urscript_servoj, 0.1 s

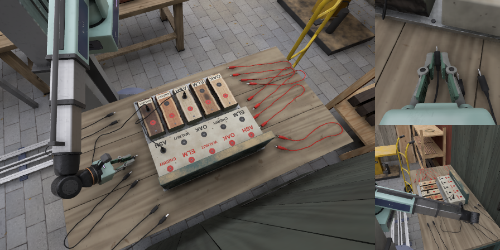R joints 94 74 127 132 42 -106 54, 157 -593 851, 67 42 -61, 53 -85 0, 12. Torso joints 696. Base. Camera 373 -808 1606, 5 41 -91, 99 -13 -1
servoj([1.6373, 1.2922, 0.127, 0.132, 0.7352, -1.8586, 0.9457])
rq_move(224)
set_torso([0.696])
set_base([0.000, 0.000, 0.0000])

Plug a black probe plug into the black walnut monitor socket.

servoj([1.5838, 1.4039, 0.114, 0.119, 0.6141, -1.8188, 1.0154])
rq_move(255)
set_base([0.000, 0.000, -0.0002])
